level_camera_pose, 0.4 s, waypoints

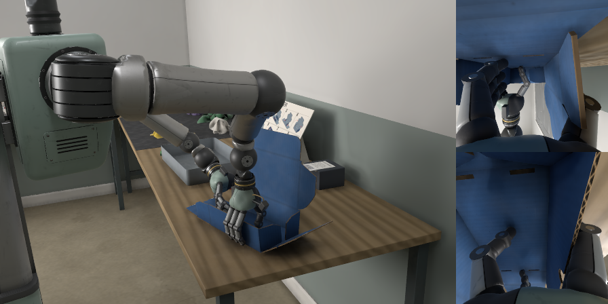R 30 587 1126, 2 100 2, -78 2 -62, 58, tips 0 -37 144, 23 39 146, 0 39 146, -23 39 146. L 14 564 1278, 51 49 -71, 84 -10 54, 91, tips 0 55 144, 23 -47 149, 0 -54 147, -23 -53 147. Base. Camera 1425, -1 29 96, 100 5 0
R507647532502600502422502438058t500500500i500500500m500500500r500500500 L503641570551549429584490554091t500500500i500500500m500500500r500500500 B500500500

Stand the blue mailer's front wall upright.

R508650531499600500421500439060t500494502i500497500m500497500r500497500 L498632573543536417589502546126t500522498i500476498m500482500r500483500 B500500501
